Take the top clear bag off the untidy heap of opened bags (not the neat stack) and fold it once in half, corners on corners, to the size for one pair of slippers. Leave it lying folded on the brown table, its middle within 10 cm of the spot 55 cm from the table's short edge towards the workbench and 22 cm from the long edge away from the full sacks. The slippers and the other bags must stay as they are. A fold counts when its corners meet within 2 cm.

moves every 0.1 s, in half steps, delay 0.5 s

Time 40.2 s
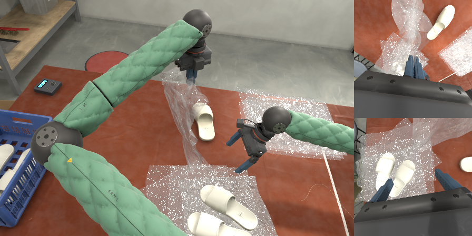C546 R567698394453588493487501599110e713672373 L525650436503600502590496544002e440632349

L453514477506500487500
L456516478505500490500
L456518478505500490500
L455522476506500487500
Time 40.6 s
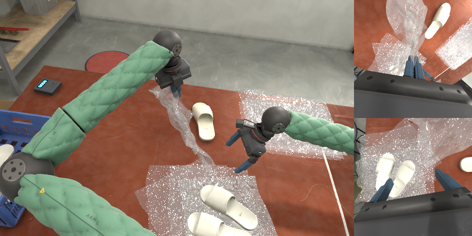C546 R566698394453588493487500599110e714672373 L512660430522597510588476542002e427640331

L458520477506500487500
L460522477504498488500
L460522477504500488500
L459524478505500490500
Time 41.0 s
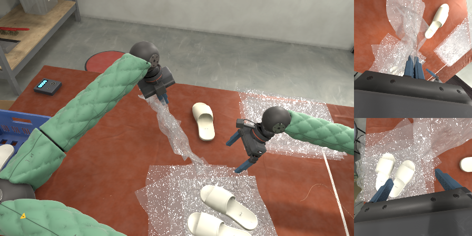C546 R566698394453588493487500599110e714672373 L502664425531594515585466540002e419643316

L459526478505500490500
L459528478505500490500
L461526479505500490500
L461528479505500490500
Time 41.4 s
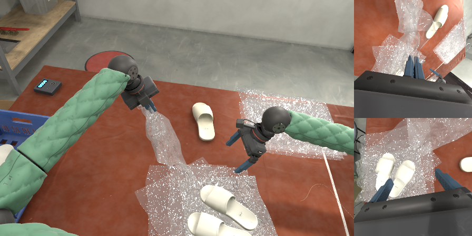C546 R566698394453588493487500599110e714672373 L492669420540590519581456539002e414644301

L462530481505500490500
L462530481504500491500
L464532480504500491500
L467532480505500490500
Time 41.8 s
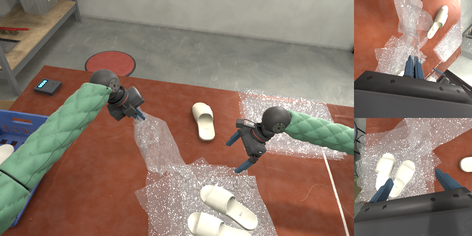C546 R566698394453588493487500599110e714672373 L483676416547585522577448537002e411644288

L465534481505498490500
L466534483505500490500
L466534483504500491500
L468536482505500492500
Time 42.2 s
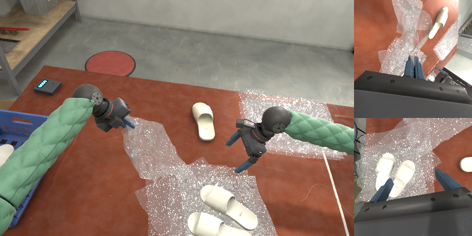C546 R566698394453588493487500599110e714672373 L474683411553581525573441535002e410643277

L467538480505500492500e499506487
L467536480504500491500e499510491
L468538482504500491500
L469540484503500493500
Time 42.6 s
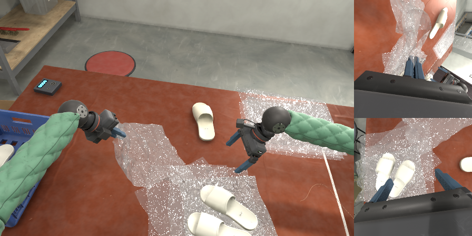C546 R566698394453588493487500599110e714672373 L466692408560575528568434532002e409642269

L470540486503500493500e499510498
L471544483505500492500e499514498
L461560479505500490500
L455578476504500488500
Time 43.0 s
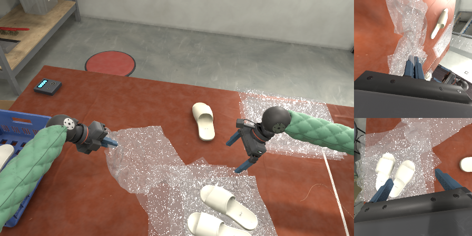C546 R566698394453588493487500599110e714672373 L458701404565570530563429530002e409642263

L455584476506498487500
L462574481505498490500
L478544488504500495500
L494510494
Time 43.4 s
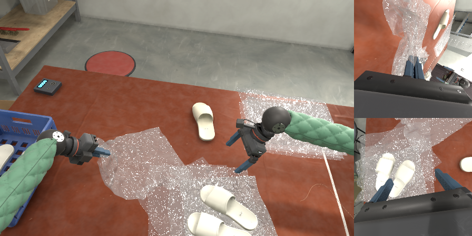C546 R566698394453588493487500599110e714672373 L451711401569565532559424528002e409643260

hold
hold
hold
hold
